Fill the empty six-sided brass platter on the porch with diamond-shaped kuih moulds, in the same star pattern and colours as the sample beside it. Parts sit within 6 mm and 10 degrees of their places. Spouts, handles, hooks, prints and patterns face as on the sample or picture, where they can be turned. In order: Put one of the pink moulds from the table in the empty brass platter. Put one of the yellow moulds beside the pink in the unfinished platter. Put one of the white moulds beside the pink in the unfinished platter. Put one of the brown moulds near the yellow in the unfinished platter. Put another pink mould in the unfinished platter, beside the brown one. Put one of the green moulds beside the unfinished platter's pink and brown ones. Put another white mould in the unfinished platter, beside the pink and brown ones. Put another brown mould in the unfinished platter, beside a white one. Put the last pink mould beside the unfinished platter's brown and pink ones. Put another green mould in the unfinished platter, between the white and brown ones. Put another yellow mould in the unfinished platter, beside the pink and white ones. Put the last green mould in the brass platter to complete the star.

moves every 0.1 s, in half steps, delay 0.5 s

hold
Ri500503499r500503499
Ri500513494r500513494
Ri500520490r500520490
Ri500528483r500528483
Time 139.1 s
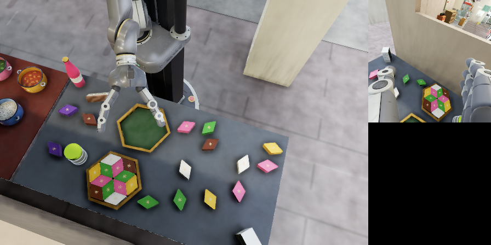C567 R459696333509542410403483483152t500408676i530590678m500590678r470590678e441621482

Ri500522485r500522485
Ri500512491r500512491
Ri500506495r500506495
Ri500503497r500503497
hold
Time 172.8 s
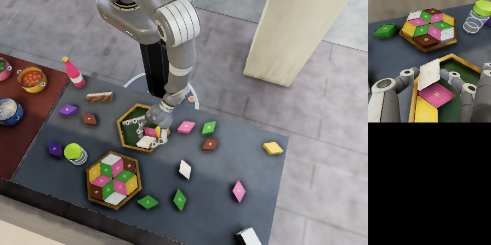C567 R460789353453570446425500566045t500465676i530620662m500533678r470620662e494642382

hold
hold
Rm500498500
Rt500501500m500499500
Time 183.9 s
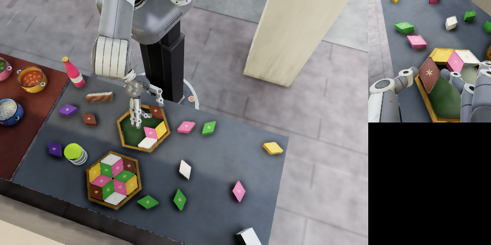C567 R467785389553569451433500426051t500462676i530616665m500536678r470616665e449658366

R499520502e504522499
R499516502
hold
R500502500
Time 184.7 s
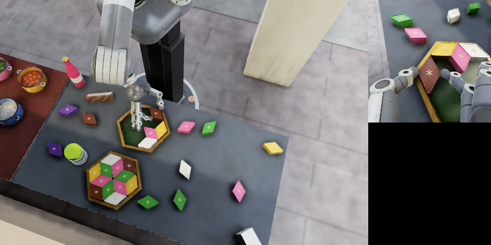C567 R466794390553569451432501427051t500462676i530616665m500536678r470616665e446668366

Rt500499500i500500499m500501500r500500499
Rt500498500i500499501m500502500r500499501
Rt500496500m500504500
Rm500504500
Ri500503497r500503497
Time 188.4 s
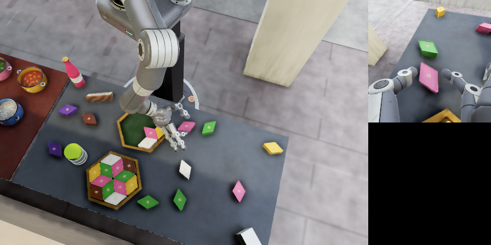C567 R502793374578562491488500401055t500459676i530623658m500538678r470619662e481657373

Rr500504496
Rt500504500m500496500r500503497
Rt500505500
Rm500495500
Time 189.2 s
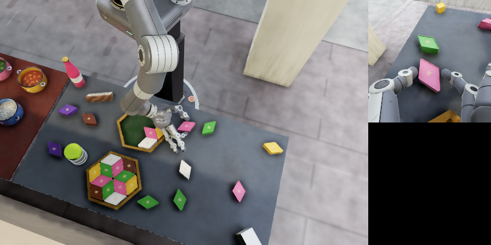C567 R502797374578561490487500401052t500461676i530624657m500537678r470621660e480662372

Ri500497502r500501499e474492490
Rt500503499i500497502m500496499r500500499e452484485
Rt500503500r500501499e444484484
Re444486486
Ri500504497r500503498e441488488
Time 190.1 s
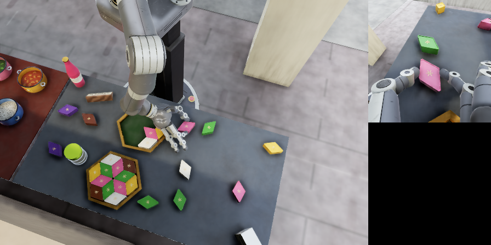C567 R502797374578561490487500401045t500465676i530615665m500533678r470617664e472660369

Re432498498
Re432500499
Re439504502
Re439504504
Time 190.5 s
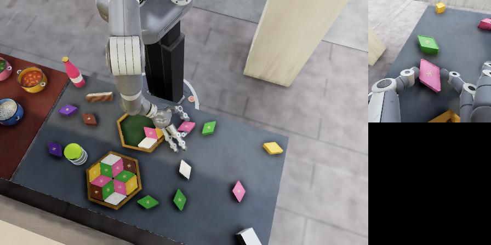C567 R502797374578561490487500401045t500465676i530619662m500533678r470619662e459657367

R500494500e445498505
R498480501e474482505
R494460500500504500500
R488444499499516502500
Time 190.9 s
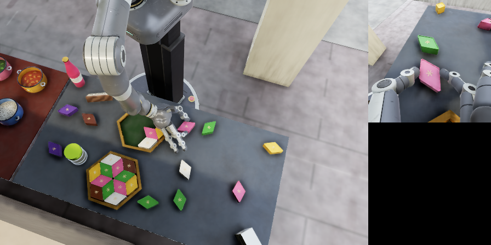C567 R502797374578561490487500401045t500465676i530619662m500533678r470619662e444657366

R479442494501526502500
R470452487501532502500
R466466480501534502500e471468513
R467476476501536502500
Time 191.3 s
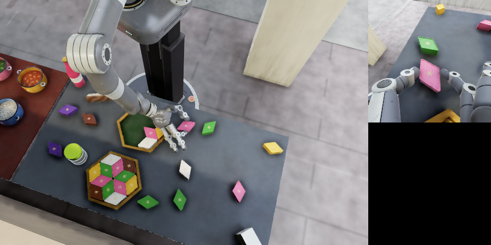C567 R501794374578561490487500401045t500465676i530619662m500533678r470620662e434656367

R468482472501536504500
R464486471501536504500
R464488471501536502500
R466492472502536501500e482498505
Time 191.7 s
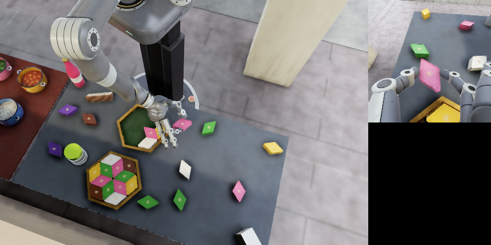C567 R496783371573563474467500406045t500465676i530619662m500533678r470620662e428645370

R468494474501536502500e489500503
R470494475501536502500e489504503
R468496481502538501500e485508502
R469496485502538501500
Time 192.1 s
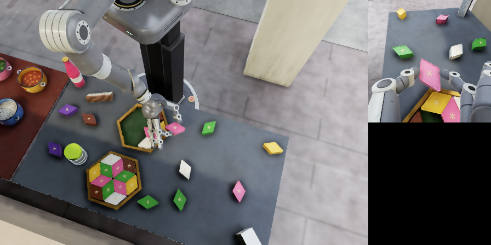C567 R488779365561566457442500418045t500465676i530619662m500533678r470620662e423641373

R472498490499536502500
R476498497499536502500
R476500504500538500500
R477500508500536500500e484540498
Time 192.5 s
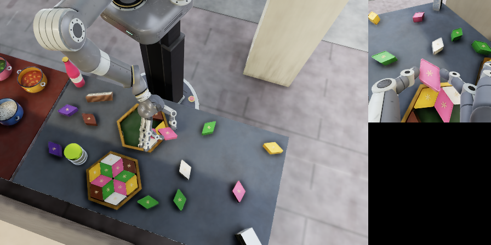C567 R481778359547567443422500437045t500465676i530620662m500533678r470620662e419640374

R479500515498536499500e485548496
R482500520498538499500
R482502526498538499500
R483502532498536501500
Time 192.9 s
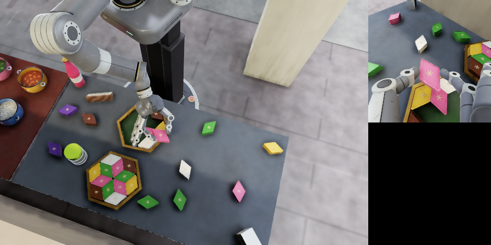C567 R474778357528568433408500462045t500465676i530620662m500533678r470620662e415644374

R485502537498536501500
R487502540496536501500
R486502542496536501500e478612521
R486504544496538501500e480618528
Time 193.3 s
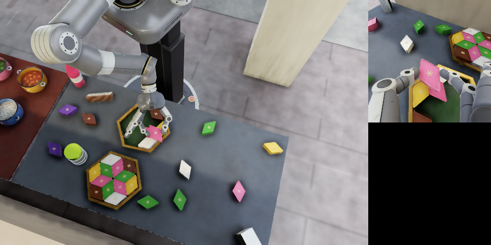C567 R469778360509568427401501489045t500465676i530620662m500533678r470620662e411654373

R486504544496536501500e491612531
R489506540496532501500e518582516
R490508537495530503500e556538485
R491510533495532503500e595494456
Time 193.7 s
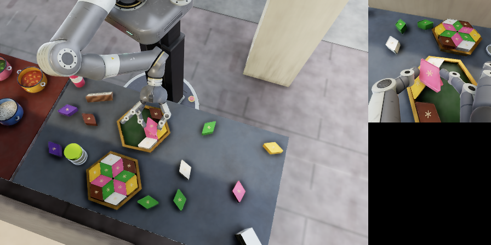C567 R465778369488567427401500516045t500465676i530620662m500533678r470620662e405673375

R491512533495532503500
R486512527495532503500
R485514523497530503500e598466469
R487518515499524504500e573480483
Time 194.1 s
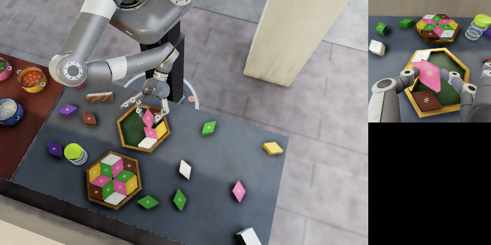C567 R461779378469565431409500541045t500465676i530620662m500533678r470620662e404694380

R492520506499516502500e540492492
R495514503500508500500e513502499
hold
hold
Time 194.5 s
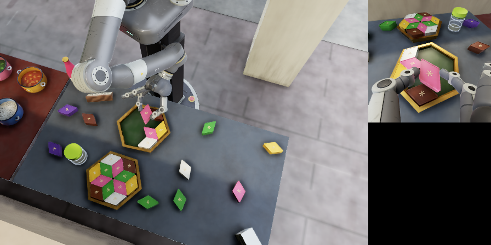C567 R459782385453563438420501561045t500465676i530620662m500533678r470620662e425690371

hold
R501504496e504498499
R500508494e511496499
R499510496e515498500
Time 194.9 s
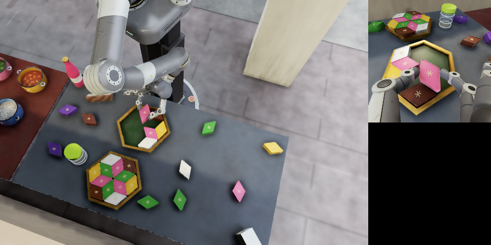C567 R457785387446562442427500568045t500465676i530620662m500533678r470620662e436688369

R501514498e513500499
R502520501500500500500e516508500
R501524502e516510500
R501524502e516512502
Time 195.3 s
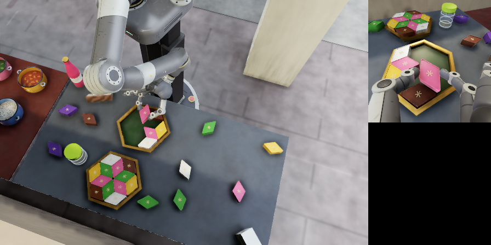C567 R457786386447562442427500568045t500465676i530620662m500533678r470620662e436688369

R501522502e516510502
R501518502e516508502
R499512502e515500500
R499506502e509496498
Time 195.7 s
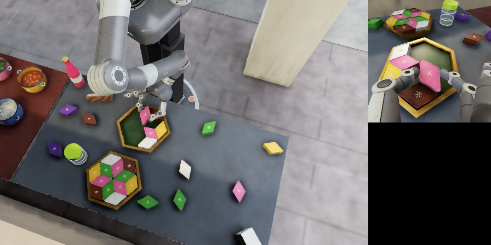C567 R457790386446561442427500568045t500465676i530620662m500533678r470620662e439688368

hold
hold
Rm500498500
Rt500501500m500499500
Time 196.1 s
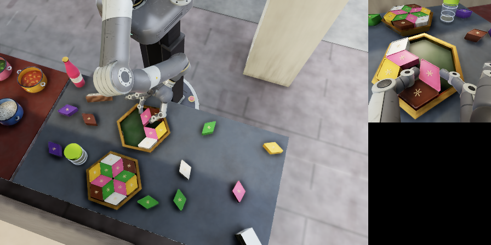C567 R458794386446561442427500568045t500465676i530620662m500533678r470620662e443690369

Rt500499500m500501500
Rt500497500m500502500
Rt500496500m500503500
Rt500496500m500504500
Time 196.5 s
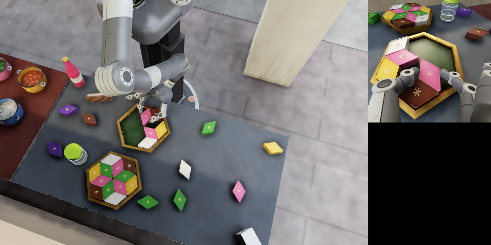C567 R458795387446562442427500568045t500465676i530620662m500533678r470620662e444690369

Rt500497500i500502498m500503500r500502498
Ri500504497r500504497
R500498500i500504496r500504496
R500484500r500503497
R504468499i500503497r500502498e523462492
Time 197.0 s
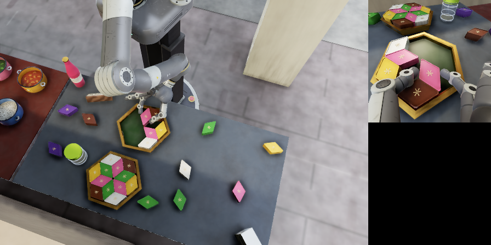C567 R458795387446562442427500568050t500462676i530620662m500536678r470620662e444690369

R522448496502496499500r500505496e534436489
R544436492505492495500e526428491
R570446488508488494500e512452495
R590464484510484493500r500501499e506480500
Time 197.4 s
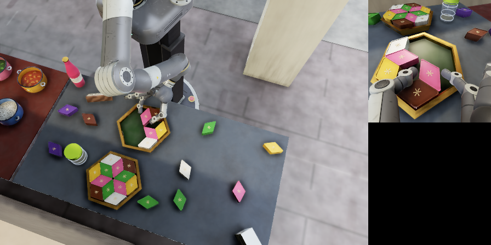C567 R458794387446562442427500568054t500460676i530622659m500538678r470622660e444690368

R600482483510482493500e504500499
R605492482508480494500e512516501
R605498482505480495500e524522503
R605500482504480495500e530524504
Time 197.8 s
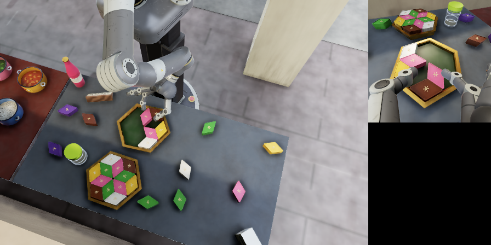C567 R465782385451565442424500565054t500460676i530624657m500538678r470624657e449678366

R607500482503480497500e536526506
R605502482501480498500e545530511
R605504482496480499500e553530513
R602510483496480501500e556532516
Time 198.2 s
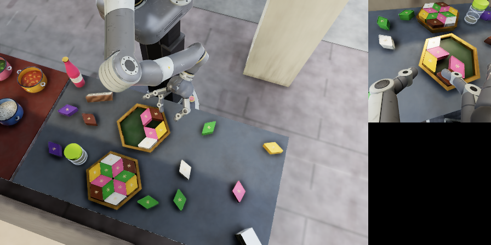C567 R487779382462571441416499554054t500460676i530624657m500538678r470625657e451676366

R591522486496482501500e545540517
R572534489496486499500e534550520
R541536495496490499500e518542516
R517532499e506530510
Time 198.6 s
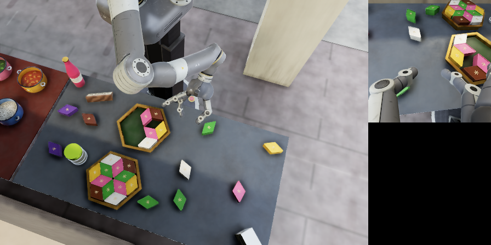C567 R511779377471572437409499541054t500460676i530624657m500538678r470625657e460682368

hold
R498506501
hold
R500502500
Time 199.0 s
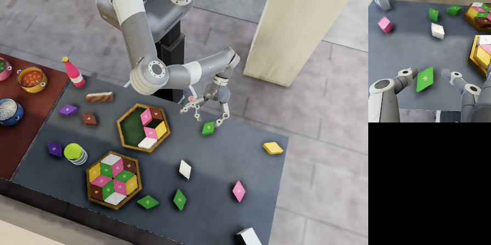C567 R529784374477570432405499531054t500460676i530624657m500538678r470625657e471690372

R500502500
R499512502e512494501
R499526502e526486503
R502534501e530484504
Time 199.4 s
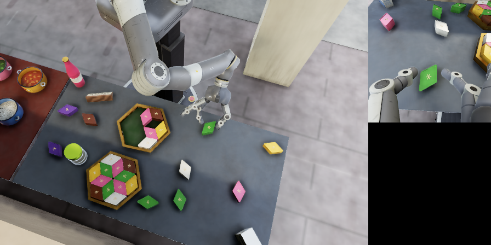C567 R530787374479569431404500529054t500460676i530624657m500538678r470625657e472694373

R501538502e529488506
R501532502e525492507
R499520502e517492505
R500508500e510496503
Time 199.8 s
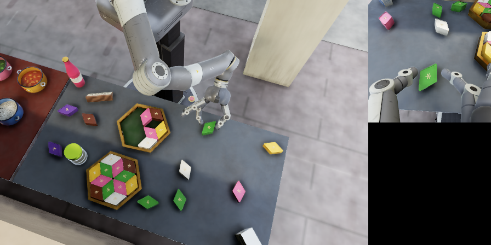C567 R530790374479569431404500529054t500460676i530624657m500538678r470625657e473693373

R500502500e502500501
Re498500499
hold
Rt500505500m500495500
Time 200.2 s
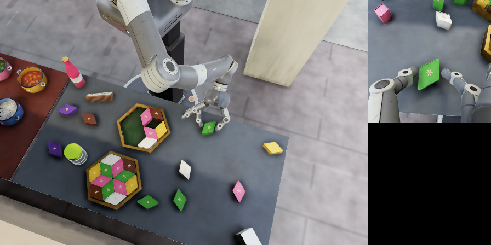C567 R530797375479569431404500529054t500460676i530624657m500538678r470625657e480691375

hold
Rt500505500m500495500
Rt500506500m500495500
Rt500501500m500499500
Rt500502499i500498502m500496499r500498502
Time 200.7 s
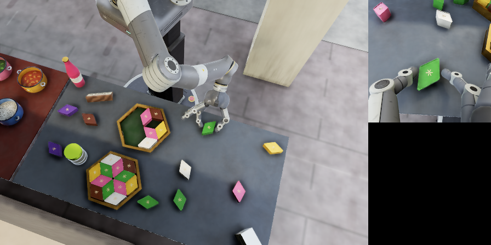C567 R530798375479569431404500529054t500460676i530624657m500538678r470625657e481691375

R500498500i500495504r500496503
R500486500t500503499i500494505m500495499r500496504
R498470501i500494505r500496503
R487448501500502500500r500495504
R475430501500504500500e484444483
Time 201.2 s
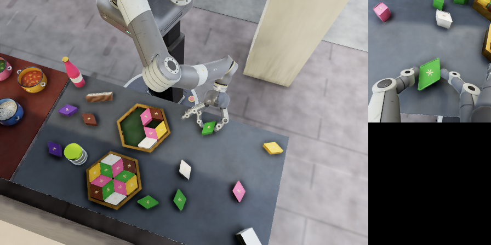C567 R530798375479569431404500529045t500465676i530624657m500534679r470625657e481691375

R451430503500510500500e471438479
R429440503500516500500e468440483
R412462504499520502500e465454486
R403482504499520502500i500499501r500499501e458464486
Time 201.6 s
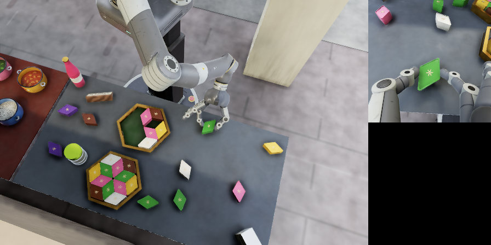C567 R530793375479570431404500529045t500465676i530618662m500533678r470620661e481688375

R399494505499522502500e454476487
R397500504499522502500
R399500505499522502500
R399500505499522502500e446484491
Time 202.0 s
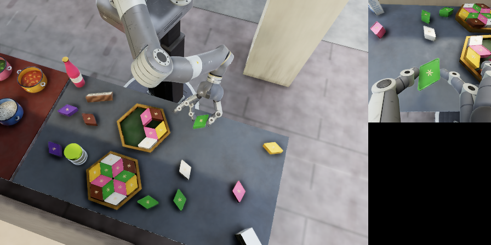C567 R518779375474570433407501537045t500465676i530617664m500533678r470617664e475675370

R401504505499522502500e438494491
R403510504500520500500e439496495
R418520504500518500500e447504496
R434530504501514502500
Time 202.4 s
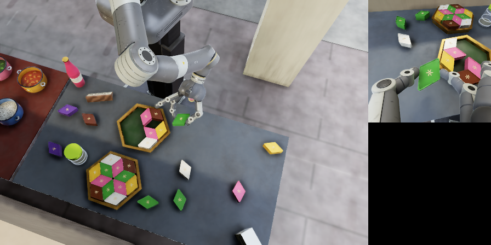C567 R495778376464570438414501551045t500465676i530616664m500533678r470616664e464669367

R462532504501508502500
R485526500
R496514501e496516501
hold
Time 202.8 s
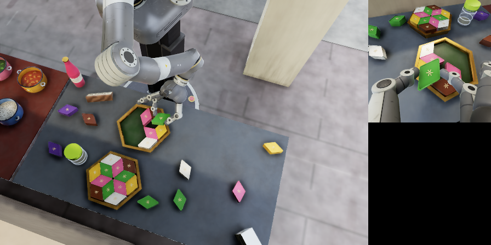C567 R474780377455570444423501563045t500465676i530616665m500533678r470616664e451667366

hold
hold
R501500498500502500500
R499504498498504499500
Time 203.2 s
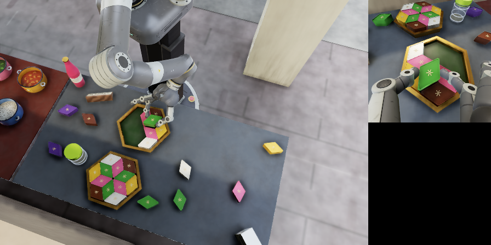C567 R466786378452570447426500567045t500465676i530616665m500533678r470616664e446670366

R499510498
R500514500
R502518501
R503520503
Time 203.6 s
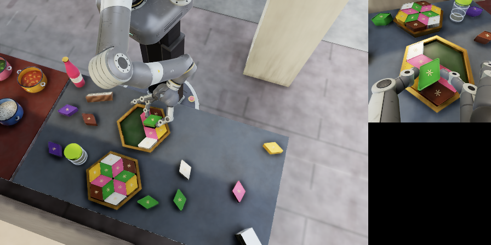C567 R466786378452570447426500567045t500465676i530616665m500533678r470616664e445672366

R501514502
hold
hold
hold
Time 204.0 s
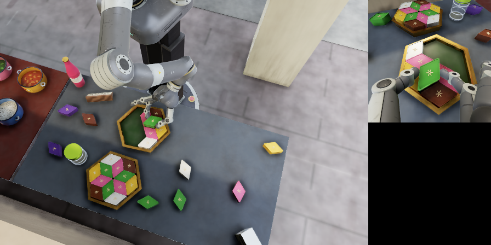C567 R466788378451569447427501569045t500465676i530616665m500533678r470616664e446673366

Rt500501500m500498500
Rt500499500m500499500
Rt500498500m500501500
Rt500497500m500503500
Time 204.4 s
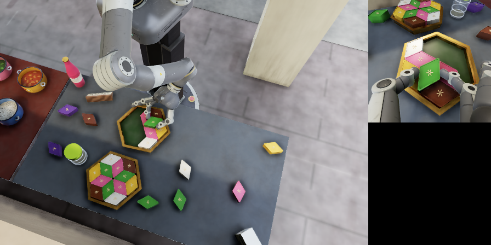C567 R467791378451569447427500568045t500465676i530616665m500533678r470616664e447675366

Rt500496500m500504500
Ri500502498m500504500r500502498
Ri500505496r500505496
Ri500507494r500507494
R500492500i500506495r500506495e492498500
R500480500i500504496r500504496
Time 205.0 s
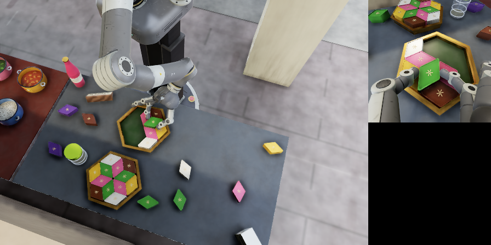C567 R467791378451569447427500568048t500463676i530616665m500534679r470616664e447675366

R507466490500498500500i500503498r500503498
R518454474502492499500e480458498
R529454454503486497500e463462500
R539466436503480497500e456476502
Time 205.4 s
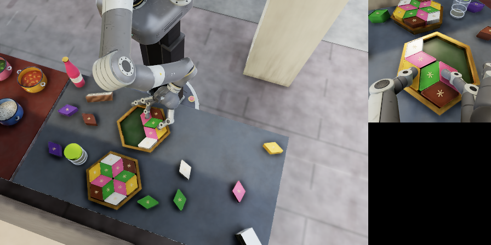C567 R467791378451569447427500568054t500460676i530620661m500538679r470620661e447675366

R546480424505478497500e451488503
R551492421505476495500e457498505
R551496421505474495500e459504505
R549498422505474495500e463508504
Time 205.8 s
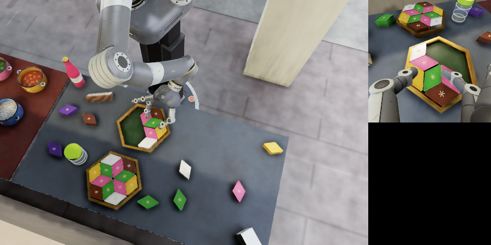C567 R469784375453570446425500566054t500460676i530625657m500538679r470625657e444669366

R551500421505476495500e470508504
R552500419505474495500e476506504
R551502421505474495500e481506503
R549506420505474495500
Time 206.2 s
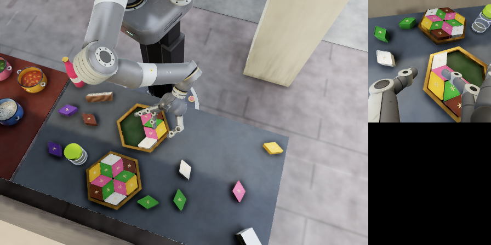C567 R479779359463573443416500554054t500460676i530625657m500538679r470625657e435666366

R545516429505478495500
R537526442505482497500e502526501
R527532462502486499500
R513530483501492498500
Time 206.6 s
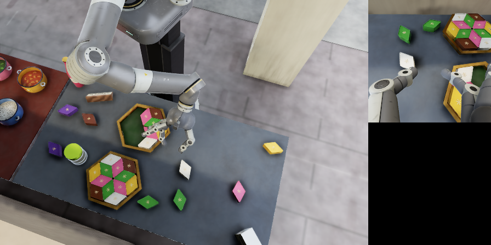C567 R490779342476577441407499537054t500460676i530624657m500538679r470625657e429667367

R505522495
hold
hold
hold
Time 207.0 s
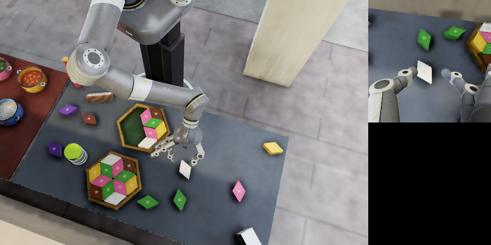C567 R500782326486579441402499522054t500460676i530624657m500538679r470625657e429670367

R499514502
R499528504
R499538504
R499540502501498498500
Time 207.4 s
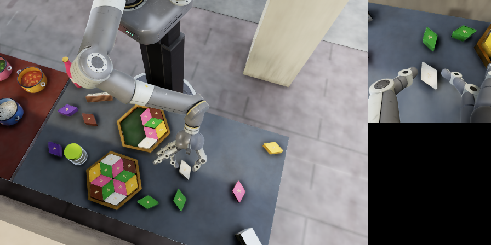C567 R502786324489580441402500519054t500460676i530624657m500538679r470625657e430674367

R499534502e499528504
R499522502e497522503
R499510502
hold
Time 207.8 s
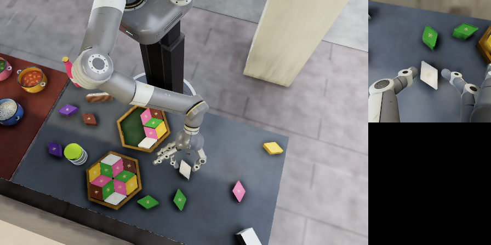C567 R502789324489580441402500519054t500460676i530624657m500538679r470625657e431676367

hold
Rt500504500m500495500
Rt500505500m500494500
Rt500505500m500494500
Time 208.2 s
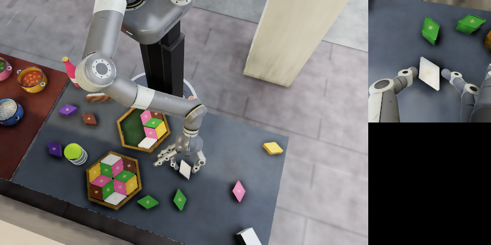C567 R502797324490580441402501518054t500460676i530624657m500538679r470625657e431681368

Rt500505500m500494500
Rt500501500m500498499
Rt500502500i500498502m500496499r500497502
R500496500t500502499i500496503r500496503
R500484500r500494505
